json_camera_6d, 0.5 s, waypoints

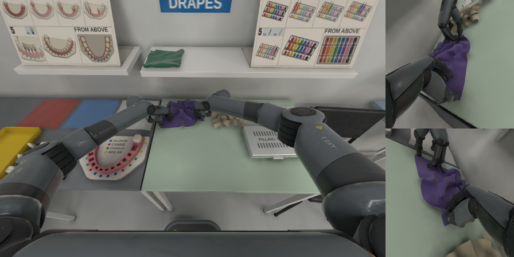R 42 -67 847, 0 61 79, -76 -52 39, 0, tips 17 40 122, 24 56 124, 6 56 123, -14 43 56. L -161 -37 823, 1 61 79, -73 55 -41, 38, tips 17 -20 123, 26 -74 125, 6 -74 125, -13 -40 67. Base. Head 0 52. Camera 1422, 0 -62 -79
{"right": {"position": [0.042, -0.067, 0.847], "rotation": [-0.649, 0.602, -0.464, -0.761, -0.516, 0.394], "gripper": 0.000, "thumb": [0.017, 0.040, 0.122], "index": [0.024, 0.056, 0.124], "middle": [0.006, 0.056, 0.123], "ring": [-0.014, 0.043, 0.056]}, "left": {"position": [-0.161, -0.037, 0.823], "rotation": [0.683, 0.570, -0.457, -0.731, 0.545, -0.411], "gripper": 0.038, "thumb": [0.017, -0.020, 0.123], "index": [0.026, -0.074, 0.125], "middle": [0.006, -0.074, 0.125], "ring": [-0.013, -0.040, 0.067]}, "base": [0.000, 0.000, 0.000], "head": [0.001, 0.909]}

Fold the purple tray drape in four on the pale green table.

{"right": {"position": [0.042, -0.065, 0.850], "rotation": [-0.649, 0.601, -0.466, -0.761, -0.514, 0.396], "gripper": 0.000, "thumb": [0.018, 0.050, 0.119], "index": [0.024, 0.051, 0.122], "middle": [0.006, 0.051, 0.121], "ring": [-0.013, 0.043, 0.056]}, "left": {"position": [-0.162, -0.033, 0.828], "rotation": [0.684, 0.566, -0.461, -0.730, 0.547, -0.410], "gripper": 0.005, "thumb": [0.018, -0.040, 0.119], "index": [0.025, -0.061, 0.123], "middle": [0.006, -0.062, 0.122], "ring": [-0.013, -0.040, 0.061]}, "base": [0.000, 0.000, 0.000], "head": [0.001, 0.909]}
